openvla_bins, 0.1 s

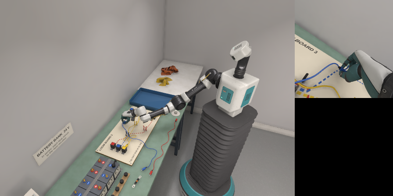R -198 209 1633, -26 74 62, -88 -44 16, 3, tips 15 34 124, 16 60 125, 7 45 64, -10 43 56, -22 42 51. Base. Camera 1200, -1 -81 -58

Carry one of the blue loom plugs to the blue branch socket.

124 121 134 130 126 131 0 128 128 128 128 128 128 128 128 128 128 128 128 128 128 128 128 128 128
